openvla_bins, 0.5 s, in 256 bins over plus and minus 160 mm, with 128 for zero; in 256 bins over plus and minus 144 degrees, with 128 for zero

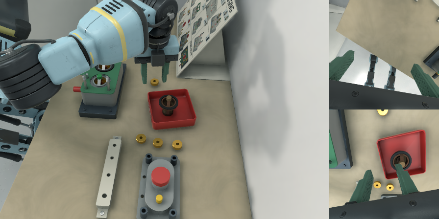R -28 -88 780, -6 66 75, 98 -10 16, 44. L -237 -480 984, -5 66 75, 33 72 -61, 110. Base. Camera 661, 5 -66 -75

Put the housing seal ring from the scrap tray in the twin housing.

156 150 141 128 126 126 102 128 128 128 128 128 128 255 128 128 128
